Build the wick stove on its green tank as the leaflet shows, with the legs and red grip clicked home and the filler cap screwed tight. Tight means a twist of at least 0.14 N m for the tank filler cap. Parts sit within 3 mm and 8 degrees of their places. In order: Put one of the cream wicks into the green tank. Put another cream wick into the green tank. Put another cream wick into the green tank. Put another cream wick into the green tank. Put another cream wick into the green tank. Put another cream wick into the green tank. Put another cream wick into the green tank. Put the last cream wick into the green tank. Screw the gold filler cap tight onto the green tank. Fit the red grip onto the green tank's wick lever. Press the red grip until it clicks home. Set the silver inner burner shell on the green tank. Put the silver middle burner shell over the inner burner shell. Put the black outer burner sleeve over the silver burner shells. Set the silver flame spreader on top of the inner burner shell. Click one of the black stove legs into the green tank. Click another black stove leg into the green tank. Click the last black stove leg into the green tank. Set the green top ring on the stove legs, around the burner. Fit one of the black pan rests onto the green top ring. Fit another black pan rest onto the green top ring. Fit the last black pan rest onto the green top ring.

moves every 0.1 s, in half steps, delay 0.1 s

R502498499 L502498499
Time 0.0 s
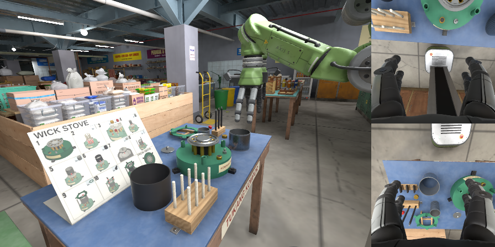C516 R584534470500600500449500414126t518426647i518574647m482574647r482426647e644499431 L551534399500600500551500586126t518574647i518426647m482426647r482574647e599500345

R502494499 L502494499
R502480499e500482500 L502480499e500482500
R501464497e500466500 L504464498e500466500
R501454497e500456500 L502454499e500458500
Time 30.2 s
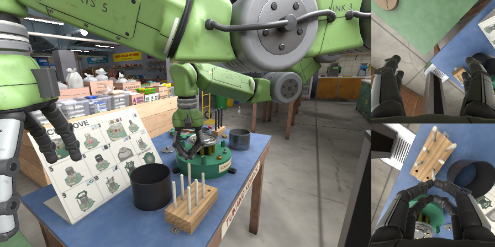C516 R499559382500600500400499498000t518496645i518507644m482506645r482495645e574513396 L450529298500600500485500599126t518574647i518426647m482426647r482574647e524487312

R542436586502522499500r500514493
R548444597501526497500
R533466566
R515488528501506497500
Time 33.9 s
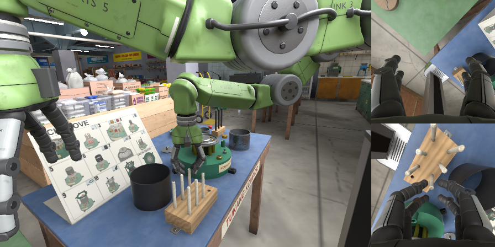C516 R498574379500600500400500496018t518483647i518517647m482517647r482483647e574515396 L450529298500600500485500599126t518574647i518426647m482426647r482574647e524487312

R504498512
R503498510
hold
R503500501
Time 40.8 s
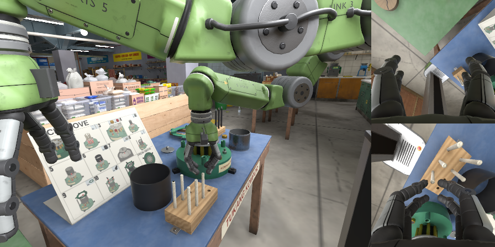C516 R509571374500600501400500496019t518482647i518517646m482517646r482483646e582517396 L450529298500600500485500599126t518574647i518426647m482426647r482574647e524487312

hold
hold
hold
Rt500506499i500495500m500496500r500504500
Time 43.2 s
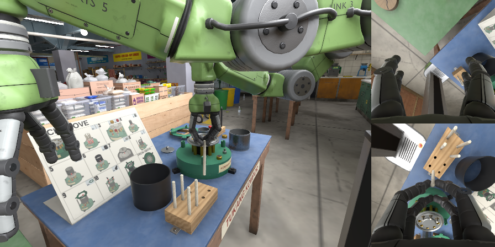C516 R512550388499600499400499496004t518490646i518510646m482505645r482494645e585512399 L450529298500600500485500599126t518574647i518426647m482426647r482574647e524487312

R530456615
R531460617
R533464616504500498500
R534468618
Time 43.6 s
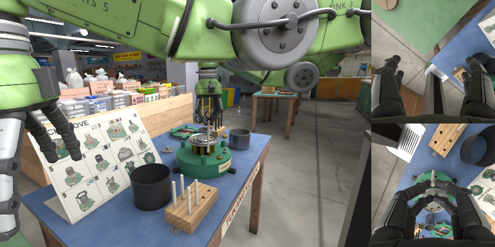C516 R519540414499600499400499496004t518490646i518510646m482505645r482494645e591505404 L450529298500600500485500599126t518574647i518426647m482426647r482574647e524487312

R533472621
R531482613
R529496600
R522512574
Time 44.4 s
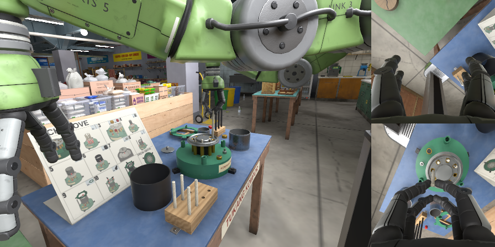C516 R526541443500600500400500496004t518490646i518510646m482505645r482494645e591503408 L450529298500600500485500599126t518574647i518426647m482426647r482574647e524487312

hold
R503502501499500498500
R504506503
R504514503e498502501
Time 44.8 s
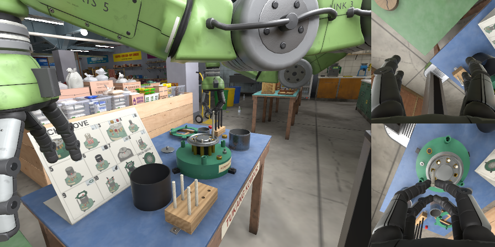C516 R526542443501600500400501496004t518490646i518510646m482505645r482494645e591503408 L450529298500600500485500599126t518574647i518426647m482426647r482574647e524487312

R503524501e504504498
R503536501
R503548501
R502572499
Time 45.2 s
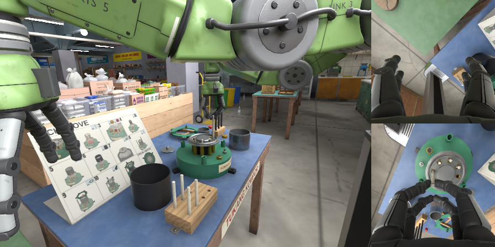C516 R526548443501600500400501496004t518490646i518510646m482505645r482494645e591505408 L450529298500600500485500599126t518574647i518426647m482426647r482574647e524487312

R502590499
R503588501
R503570501
R503540501
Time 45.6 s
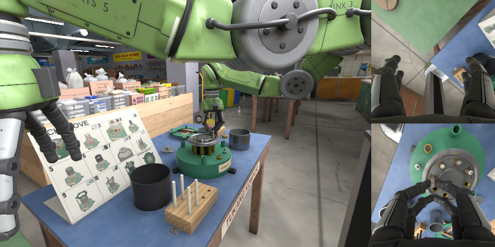C516 R526565443501600499400501496004t518490646i518510646m482505645r482494645e593512407 L450529298500600500485500599126t518574647i518426647m482426647r482574647e524487312

hold
R503502501
hold
Rt500508496i500489495m500489495r500510495
Rt500503499i500496499m500496499r500504499
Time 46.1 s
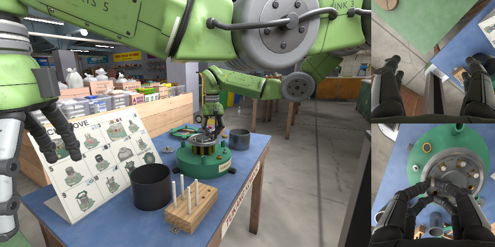C516 R526568443501600500400501496004t519490646i518510646m482506645r482495645e593514407 L450529298500600500485500599126t518574647i518426647m482426647r482574647e524487312

R503496501t500499500i500501500m500501500r500499500
R503474501t500499500i500501500
R500454496t500498500i500502500m500501500r500498500
R489448472t500498500i500502500m500502500r500498500
R475458441t500495500i500505500m500507500r500493500
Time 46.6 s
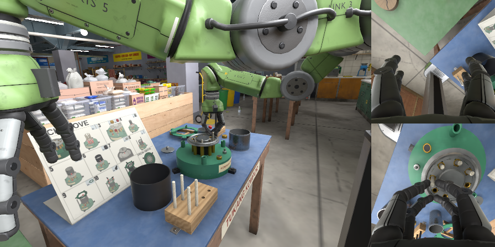C516 R526563443500600500400500496008t519488647i518512646m482508646r482493645e593513407 L450529298500600500485500599126t518574647i518426647m482426647r482574647e524487312

R461470410i500504500m500508500r500492501
R451482392i500503500r500493501
R447492385
R446498384i500501500m500502500
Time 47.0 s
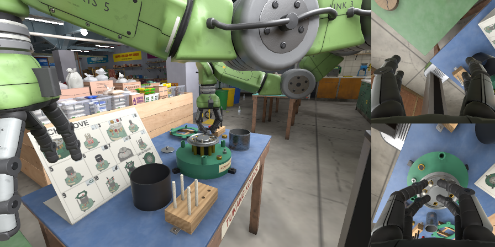C516 R519557426501600500400501496017t519483647i518516646m482515646r482486646e590512405 L451529298500600500485500599126t518574647i518426647m482426647r482574647e524487312

R446502384r500498500e459498483
R446504384e453496480
R448508383e448496476
R448512383
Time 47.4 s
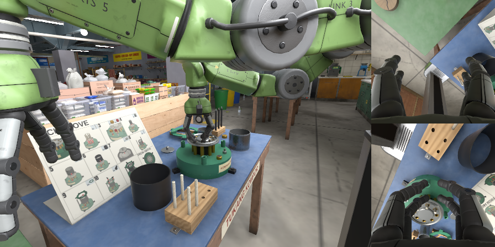C516 R507557402501600501400501496018t519483647i518517646m482517646r482483646e582511402 L450529298500600500485500599126t518574647i518426647m482426647r482574647e524487312

R448520387
R453530396497500504500
R466546425
R482556458
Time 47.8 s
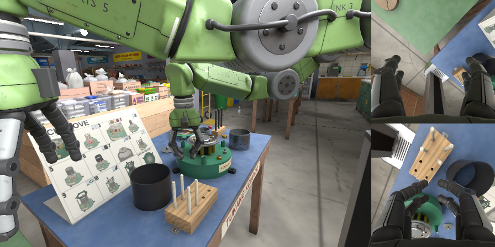C516 R496562379501600501400501496018t519483647i518517646m482517646r482483646e570511395 L450529298500600500485500599126t518574647i518426647m482426647r482574647e524487312

R495556482
R500546496
R503526501
hold
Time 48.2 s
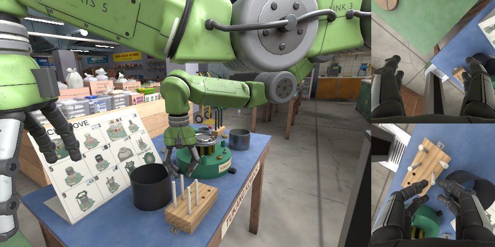C516 R493573372501600500400501496018t519483647i518517646m482517646r482483646e567513393 L450529298500600500485500599126t518574647i518426647m482426647r482574647e524487312

hold
Rt500503500i500498500m500498500r500502500
Rt500505500i500495500m500496500r500504500
Rt500505500
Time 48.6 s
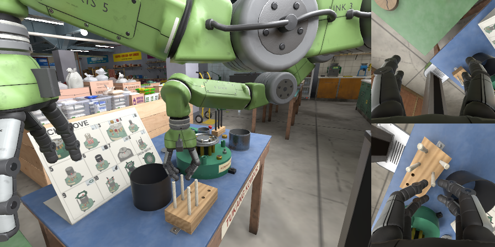C516 R493574372500600500400500496017t519483647i518517646m482516646r482483646e568513393 L450529298500600500485500599126t518574647i518426647m482426647r482574647e524487312

Rt500505500i500495500m500496500r500504500
Rt500505500i500495500m500496500r500504500
Rt500505500i500495500m500496500r500504500
Rt500499500i500500499m500496501r500504501
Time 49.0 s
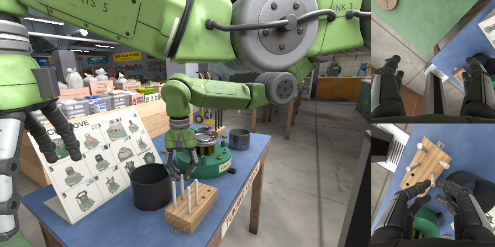C516 R493574373500600500400500496007t519489647i518512647m482512646r482488646e568513393 L450529298500600500485500599126t518574647i518426647m482426647r482574647e524487312

Rt500499499i500500499m500496500r500504500
Rm500495500r500505500
Rt500504499i500496499m500497499r500503499
Rt500508497i500490496m500492496r500508496
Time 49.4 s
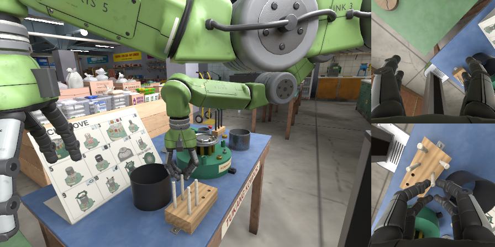C516 R493574373500600500400500496008t519489647i518512647m482507647r482492647e568513393 L450529298500600500485500599126t518574647i518426647m482426647r482574647e524487312

Rt500512495i500484493m500487492r500514492
R503494501t500512495i500482492m500486492r500515492
R503472501r500514493
R502446504
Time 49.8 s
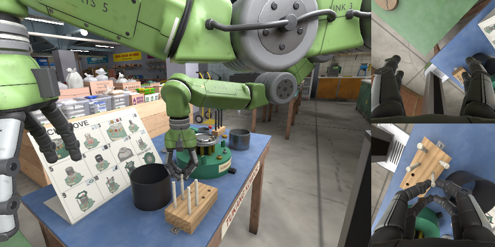C516 R493574373500600500400500496004t519491646i518511646m482505645r482495645e568513393 L450529298500600500485500599126t518574647i518426647m482426647r482574647e524487312

R502426508
R504420520
R510426552
R514434585
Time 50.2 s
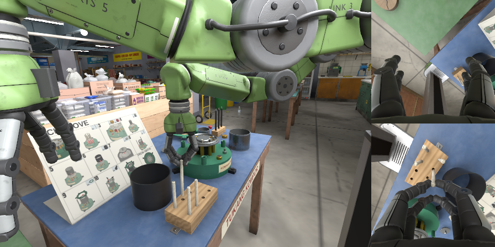C516 R493560374499600499400499496004t519491646i518511646m482505645r482495645e568511394 L450529298500600500485500599126t518574647i518426647m482426647r482574647e524487312

R519444608
R520450617
R520456621
R519460624
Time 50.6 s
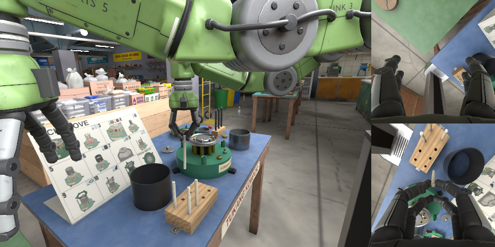C516 R496548394499600499400499496004t519491646i518511646m482505645r482495645e571507400 L450529298500600500485500599126t518574647i518426647m482426647r482574647e524487312

R520462626
R520464626504500498500
R521468627
R522474625
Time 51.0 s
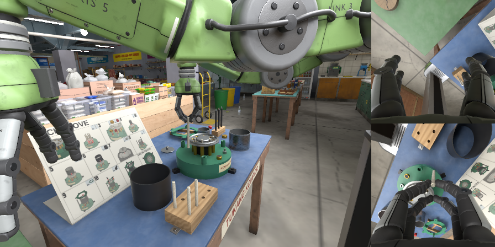C516 R500540420499600499400499496004t519491646i518511646m482505645r482495645e573502407 L450529298500600500485500599126t518574647i518426647m482426647r482574647e524487312

R521488616
R517502600
R513518566e500486521 Le498502501
R507528530
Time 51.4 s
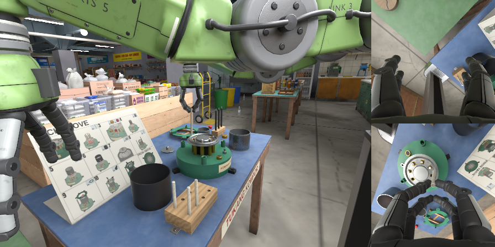C516 R504538443500600499400500496004t519491646i518511646m482505645r482495645e571499415 L450529298500600500485500599126t518574647i518426647m482426647r482574647e524487312

R505522509
hold
hold
hold
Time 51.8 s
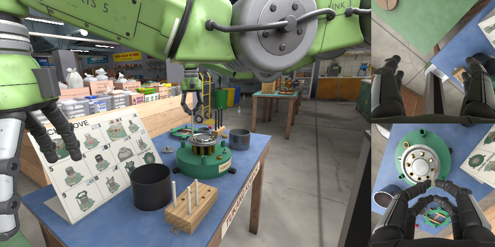C516 R504542447500600500400500496004t519491646i518511646m482505645r482495645e572498416 L450529298500600500485500599126t518574647i518426647m482426647r482574647e524487312

R503502501499500498500
R503504501496500497500
R503512501
R504522500499500498500
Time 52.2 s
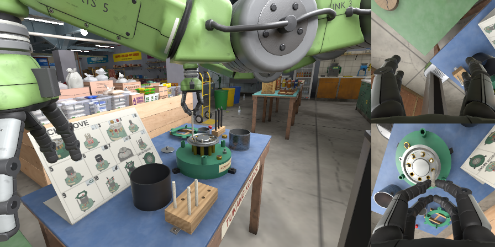C516 R504542447501600499400501496004t519491646i518511646m482505645r482495645e572498416 L450529298500600500485500599126t518574647i518426647m482426647r482574647e524487312

R504534500
R503548501
R503570501i500484493
R503590501
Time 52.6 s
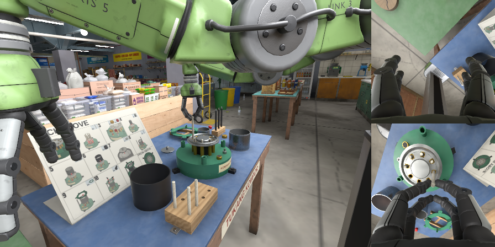C516 R504549447502600499400502496004t519491646i518510646m482505645r482495645e572501416 L450529298500600500485500599126t518574647i518426647m482426647r482574647e524487312

R502588499
R502572499
R503540501
R504514500
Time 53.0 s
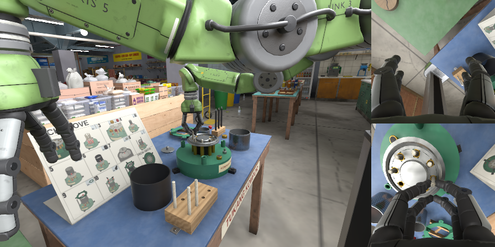C516 R504567447503600499400503496004t519491646i518511646m482505645r482495645e573508416 L450529298500600500485500599126t518574647i518426647m482426647r482574647e524487312

hold
hold
R503486501
R503466501
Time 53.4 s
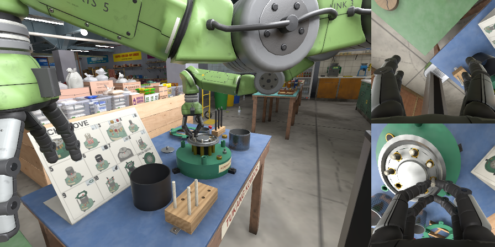C516 R504568447502600499400502496004t519491646i518510646m482506645r482495645e573509415 L451529298500600500485500599126t518574647i518426647m482426647r482574647e524487312

R503450501
R504446500
R502444499
R502446499
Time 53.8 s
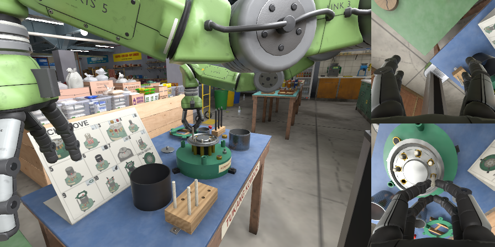C516 R504559447502600499400502496004t519491646i518511646m482506645r482495645e573506415 L450529298500600500485500599126t518574647i518426647m482426647r482574647e524487312

R502446499
R503448501
R503450501
R503456501
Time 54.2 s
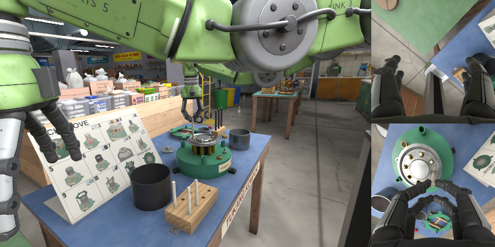C516 R504548447502600499400502496004t519491646i518511646m482506645r482495645e572502416 L450529298500600500485500599126t518574647i518426647m482426647r482574647e524487312

R503472501
hold
hold
hold
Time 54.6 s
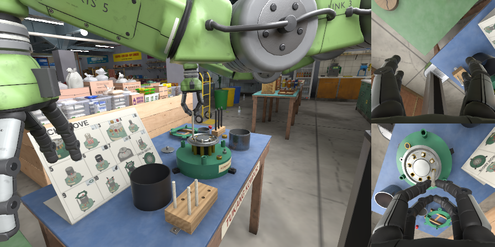C516 R505542447502600499400502496004t519491646i518511646m482506645r482495645e571499416 L450529298500600500485500599126t518574647i518426647m482426647r482574647e524487312

R502502499503500501500
R503504496
R503512496
R504522498
R503536501
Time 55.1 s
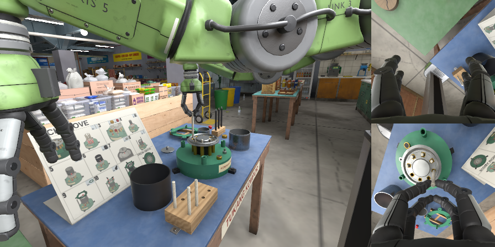C516 R504544447502600500400502496004t519491646i518511646m482506645r482495645e572500416 L450529298500600500485500599126t518574647i518426647m482426647r482574647e524487312

R503548501e504518498
R503572501e509526495
R504592500e511534494 Le497500499
R504590500
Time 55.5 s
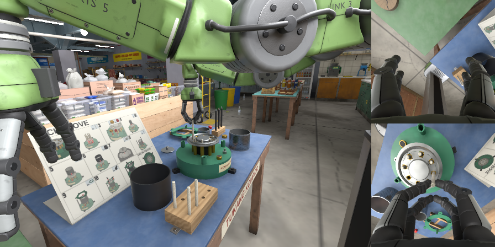C516 R504554447502600500400502496004t519491646i518511646m482506645r482495645e573504415 L450529298500600500485500599126t518574647i518426647m482426647r482574647e524487312

R502570499501500502500
R502538499
hold
hold
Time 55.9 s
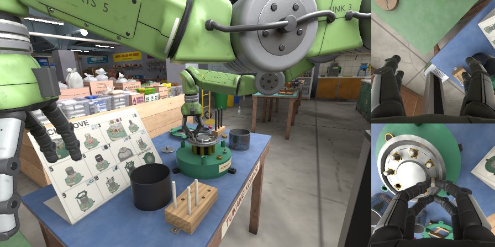C516 R504568447502600501400502496004t519491646i518510646m482506645r482495644e573509415 L450529298500600500485500599126t518574647i518426647m482426647r482574647e524487312

R504510500
R504508500e502490499
R504492500e502488499
R504472500
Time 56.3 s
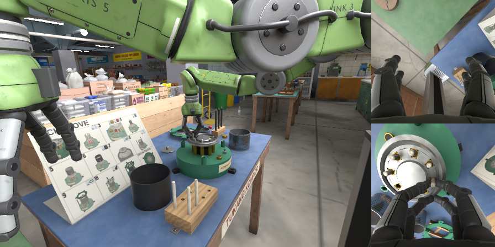C516 R504568447501600501400501496004t519491646i518510646m482506645r482495644e574508415 L451529298500600500485500599126t518574647i518426647m482426647r482574647e523487312

R503454501
R502444499
R504444498
R504444498
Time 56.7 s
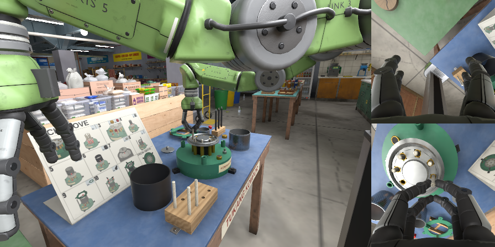C516 R504559447501600500400501496004t519491646i518510646m482506645r482495645e574505415 L450529298500600500485500599126t518574647i518426647m482426647r482574647e524487312

R503446501
R501448502
R501452502
R503456501
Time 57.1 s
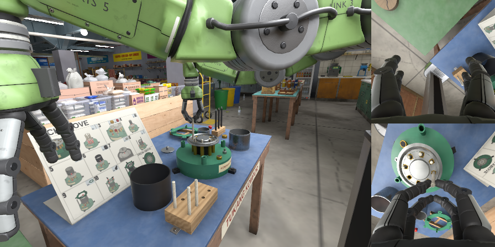C516 R505549447501600500400501496004t519491646i518510646m482506645r482495645e573502415 L450529298500600500485500599126t518574647i518426647m482426647r482574647e524487312

R504472498
hold
R503498501
hold
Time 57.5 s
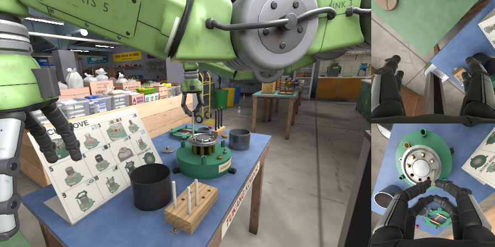C516 R505543447501600500400502496004t519491646i518510646m482506645r482495645e572499415 L450529298500600500485500599126t518574647i518426647m482426647r482574647e524487312

hold
hold
R503500501
R501504502
R501512502
